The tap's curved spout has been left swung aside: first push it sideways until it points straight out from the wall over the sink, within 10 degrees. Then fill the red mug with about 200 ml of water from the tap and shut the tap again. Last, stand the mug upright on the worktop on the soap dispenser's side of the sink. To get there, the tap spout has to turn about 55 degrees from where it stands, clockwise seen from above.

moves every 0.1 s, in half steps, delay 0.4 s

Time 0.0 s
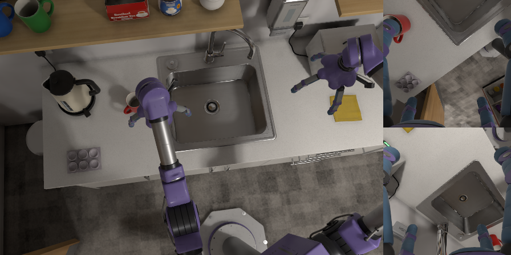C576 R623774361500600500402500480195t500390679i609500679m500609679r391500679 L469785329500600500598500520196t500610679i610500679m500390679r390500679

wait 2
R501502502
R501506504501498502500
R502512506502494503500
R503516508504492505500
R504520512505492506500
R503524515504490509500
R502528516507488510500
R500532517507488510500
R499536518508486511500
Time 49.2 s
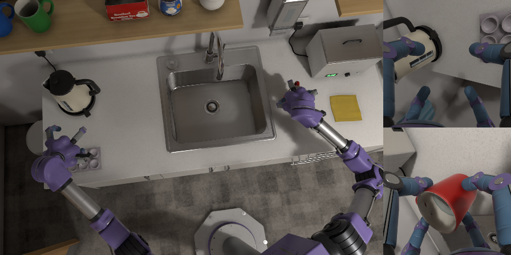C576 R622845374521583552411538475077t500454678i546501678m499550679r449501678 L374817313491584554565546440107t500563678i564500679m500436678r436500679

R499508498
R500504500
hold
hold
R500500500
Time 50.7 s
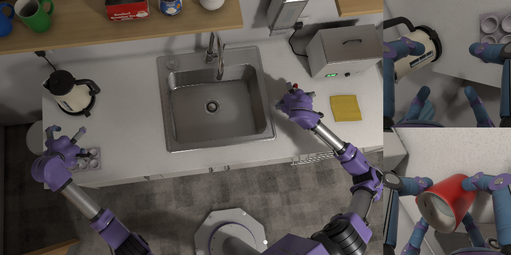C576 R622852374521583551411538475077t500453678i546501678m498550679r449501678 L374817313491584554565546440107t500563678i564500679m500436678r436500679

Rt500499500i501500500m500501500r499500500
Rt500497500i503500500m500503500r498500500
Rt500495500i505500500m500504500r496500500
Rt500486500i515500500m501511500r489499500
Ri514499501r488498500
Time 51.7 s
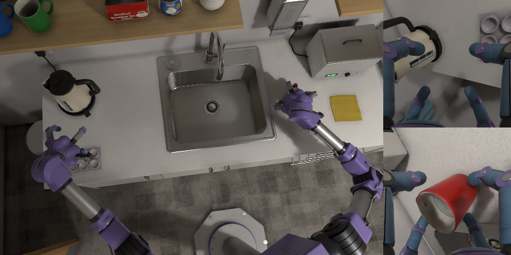C576 R622852374521583551411538475104t500438678i561500679m499562679r436500679 L374817313491584554565546440107t500563678i564500679m500436678r436500679

R498460494
R496442491
R495430489
R494418485
R493408480
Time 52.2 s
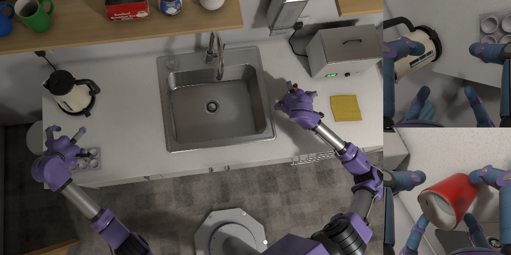C576 R622849373521583552411538475105t500438679i562500679m500563679r437500679 L374817313491584554565546439107t500563678i564500679m500436678r436500679

R491406477
R491410477
R492418479
R493428480
R494440485
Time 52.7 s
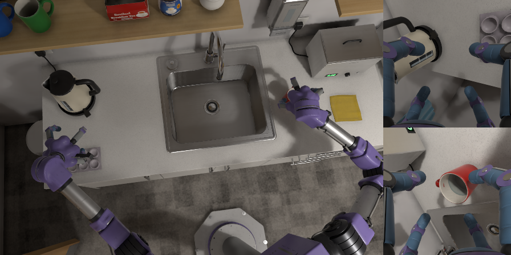C576 R620828369521583552411538475105t500438679i562500679m500563679r437500679 L374817313491584554565546440107t500563678i564500679m500436678r436500679

R496452488
R497464490
R497474492
R498486497
R500496500
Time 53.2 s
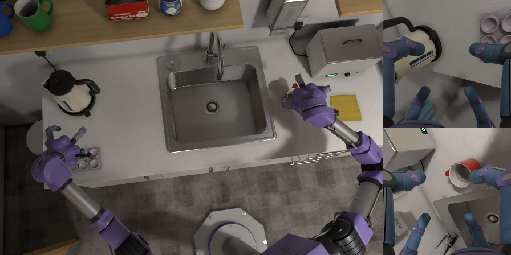C576 R618809364521583552411538474105t500438679i562500679m500563679r437500679 L374817313491584554565546439107t500563678i564500679m500436678r436500679

hold
hold
hold
hold
hold
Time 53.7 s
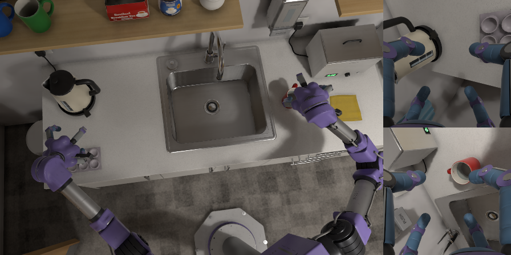C576 R618804362521583552411538474105t500438679i562500679m500563679r437500679 L374817313491584554565546440107t500563678i564500679m500436678r436500679

hold
hold
hold
hold
hold
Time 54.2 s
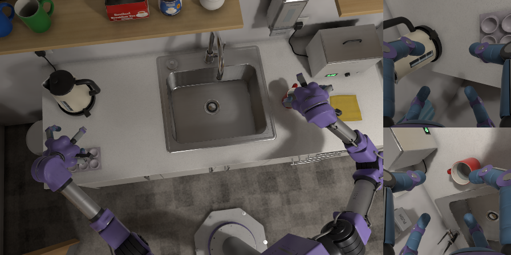C576 R618804362521583552411538475105t500438679i562500679m500563679r437500679 L374817313491584554565546440107t500563678i564500679m500436678r436500679

hold
hold
hold
hold
hold
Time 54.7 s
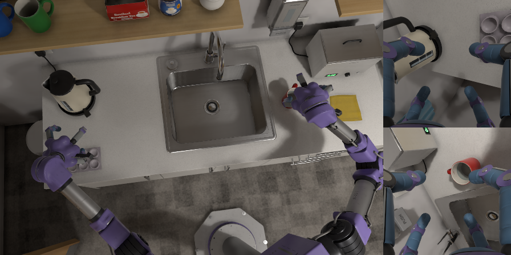C576 R618804362521583552411538475105t500438679i562500679m500563679r437500679 L374817313491584554565546440107t500563678i564500679m500436678r436500679

hold
hold
hold
hold
hold
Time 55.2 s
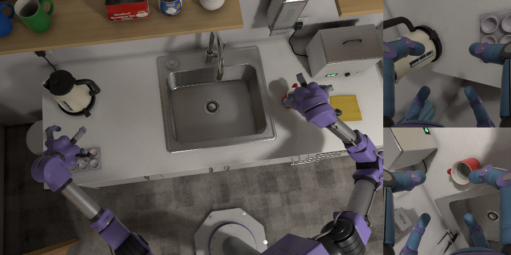C576 R618804362521583552411538475105t500438679i562500679m500563679r437500679 L374817313491584554565546440107t500563678i564500679m500436678r436500679

done
